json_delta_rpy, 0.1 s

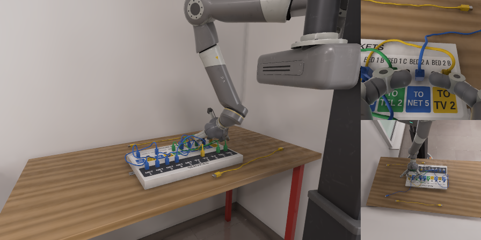R 522 234 70, 74 25 -63, 34 -94 2, 22, tips 0 -24 158, 30 125 157, 0 21 160, -30 125 156. Base. Camera -437 465 404, 97 -11 -23, -11 -99 -1

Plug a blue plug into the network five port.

{"arm": {"position": {"x": -1.1, "y": -0.3, "z": 4.5}}}
